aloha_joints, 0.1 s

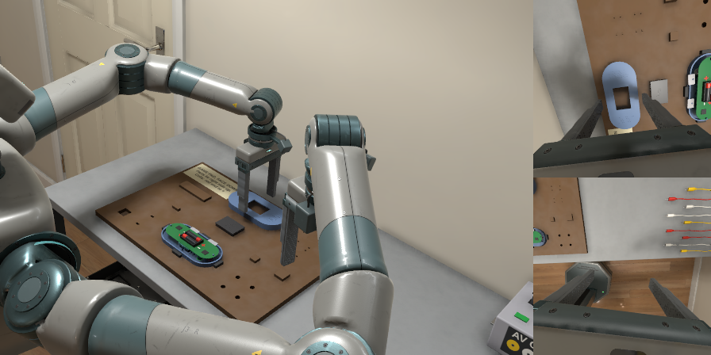R joints 123 66 -91 119 -63 108 -123, 443 -367 278, 0 0 -100, 0 -100 0, 128. L joints 98 24 -101 81 -82 83 -23, 691 123 58, 0 0 -100, -98 -19 0, 92. Torso joints 593. Base. Camera -91 -901 945, 52 66 -54, 81 -58 6
[1.702, 0.414, -1.767, 1.411, -1.431, 1.450, -0.399, 0.72, 2.144, 1.145, -1.590, 2.075, -1.106, 1.885, -2.139, 1.00, 0.593, 0.000, 0.000, 0.000]

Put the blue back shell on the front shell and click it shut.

[1.693, 0.416, -1.766, 1.411, -1.434, 1.440, -0.409, 0.72, 2.144, 1.145, -1.590, 2.074, -1.106, 1.885, -2.139, 1.00, 0.593, 0.000, 0.000, 0.000]
